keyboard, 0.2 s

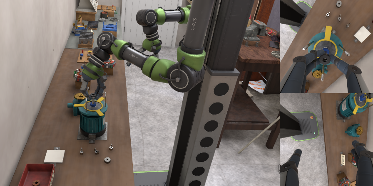R 68 566 1210, -27 95 -15, -96 -28 -9, 126, tips 0 -75 146, 12 74 147, -12 74 147. L -142 619 995, 0 100 0, -79 0 -61, 11, tips 0 14 145, 12 -13 147, -12 -14 147. Base. Camera 1607, 5 51 86, 100 -9 0

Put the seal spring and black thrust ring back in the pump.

L> f8 x11
